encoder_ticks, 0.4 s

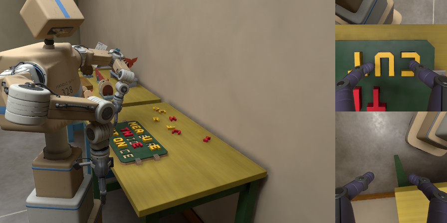R joints 103 61 -116 116 -74 -1 34, 320 -386 102, 0 0 -100, -33 94 0, 59, tips 0 -38 146, 0 37 146. L joints 75 63 -102 125 -73 -2 91, 187 320 38, -28 -15 -95, -52 86 2, 60, tips 0 38 146, 0 -38 147. Torso joints 588. Base. Camera 533 -1136 701, -1 93 -36, 100 3 5
3217,2745,727,3369,1210,2032,2435,59,0,-38,146,0,37,146,2899,2768,887,3471,1220,2025,3080,60,0,38,146,0,-38,147,588,0,0,2048

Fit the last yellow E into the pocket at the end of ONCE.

3217,2745,727,3368,1210,2032,2435,59,0,-38,146,0,38,146,2874,3068,884,3543,1236,1945,3040,59,0,38,146,0,-37,147,588,0,0,2048
